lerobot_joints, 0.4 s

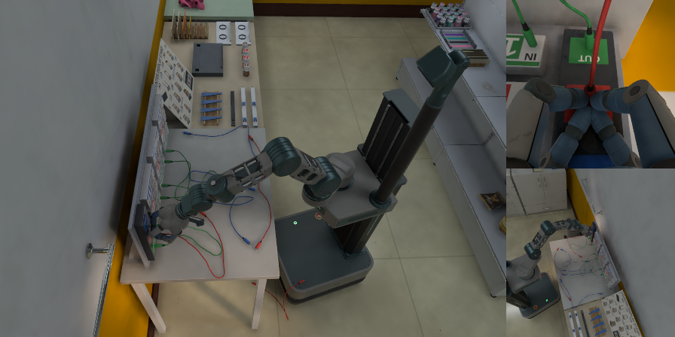R joints -32 28 35 83 11 21 -37, 818 68 981, 64 -13 -75, 67 58 47, 6, tips 0 -16 155, 13 0 154, 0 8 152, -8 0 152. Torso joints 579. Base. Camera 750 764 2189, -23 -57 -79, -94 33 4
{"j1.pos": -32.0, "j2.pos": 28.4, "j3.pos": 35.4, "j4.pos": 83.2, "j5.pos": 10.6, "j6.pos": 20.9, "j7.pos": -36.9, "grip.pos": 4, "thumb_x.pos": 0.0, "thumb_y.pos": -16.3, "thumb_z.pos": 154.6, "index_x.pos": 13.1, "index_y.pos": 0.0, "index_z.pos": 153.8, "middle_x.pos": 0.0, "middle_y.pos": 8.4, "middle_z.pos": 151.6, "ring_x.pos": -8.3, "ring_y.pos": 0.0, "ring_z.pos": 151.6, "t1.pos": 578.5, "forward.pos": 0.0, "left.pos": 0.0, "turn_left.pos": 0.0}

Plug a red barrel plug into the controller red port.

{"j1.pos": -33.2, "j2.pos": 29.4, "j3.pos": 33.4, "j4.pos": 86.8, "j5.pos": 10.8, "j6.pos": 19.5, "j7.pos": -36.5, "grip.pos": 0, "thumb_x.pos": 0.0, "thumb_y.pos": -5.6, "thumb_z.pos": 149.7, "index_x.pos": -2.3, "index_y.pos": 0.0, "index_z.pos": 144.7, "middle_x.pos": 0.0, "middle_y.pos": -2.5, "middle_z.pos": 145.6, "ring_x.pos": 2.7, "ring_y.pos": 0.0, "ring_z.pos": 145.6, "t1.pos": 578.5, "forward.pos": 0.1, "left.pos": 0.0, "turn_left.pos": 0.0}
